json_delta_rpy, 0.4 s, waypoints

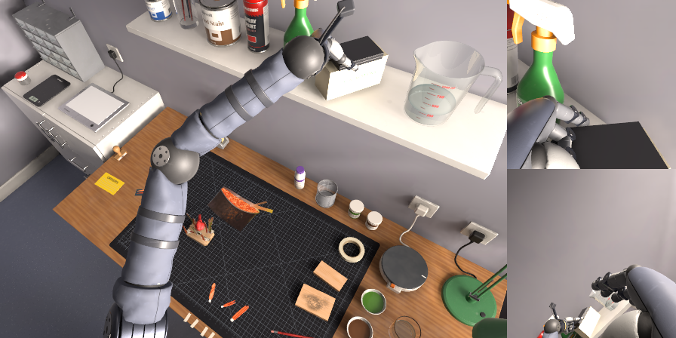R 401 -82 949, -24 97 4, 96 23 16, 96, tips 15 -12 123, 21 106 124, 4 106 125, -13 107 122, -28 104 102. L 601 674 770, 75 13 -65, 18 -98 0, 52, tips 14 -6 125, 16 -101 125, 6 -44 64, -10 -43 57, -22 -41 51. Camera 324 69 1256, 4 57 -82, 98 -17 -8

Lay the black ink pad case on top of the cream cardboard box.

{"right": {"position": {"x": 0.3, "y": 0.1, "z": -0.2}}, "left": {"position": {"x": -1.3, "y": 5.7, "z": 1.4}, "rotation": {"roll": 0.0, "pitch": 0.2, "yaw": 0.0}, "grip": 0.73, "thumb": {"thumb_x": 1.0, "thumb_y": 17.0, "thumb_z": -1.0}, "index": {"index_x": 0.1, "index_y": -4.8, "index_z": -1.1}, "middle": {"middle_x": 0.0, "middle_y": 0.3, "middle_z": 9.9}, "ring": {"ring_x": 0.0, "ring_y": 2.0, "ring_z": 7.0}, "little": {"little_x": 0.1, "little_y": 1.9, "little_z": 4.9}}}
